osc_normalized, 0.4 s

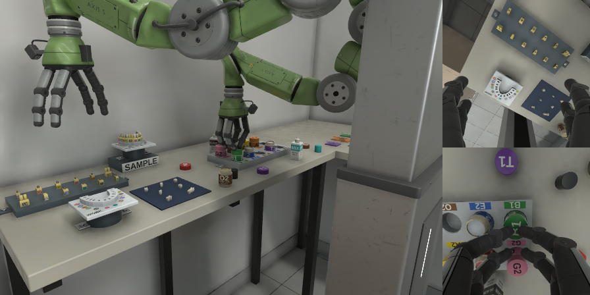R 379 -106 66, 0 0 -100, 0 100 0, 5, tips 19 -11 144, 18 10 144, -18 14 146, -18 -14 147. L 399 352 208, 0 0 -100, 52 -85 0, 126, tips 18 74 147, 18 -74 147, -18 -74 147, -18 74 147. Base. Camera -252 579 304, 68 -69 -26, -71 -71 1

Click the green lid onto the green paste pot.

[0.002, 0.000, 0.064, 0.000, 0.000, 0.000, 1.00, 0.006, 0.032, -0.015, 0.000, -0.048, -0.021, 0.000, -0.054, -0.019, 0.000, 0.056, -0.022, 0.004, 0.000, -0.002, 0.000, 0.000, 0.000, -1.00, 0.000, 0.000, 0.000, 0.000, 0.000, 0.000, 0.000, 0.000, 0.000, 0.000, 0.000, 0.000, 0.000, 0.000, 0.000]
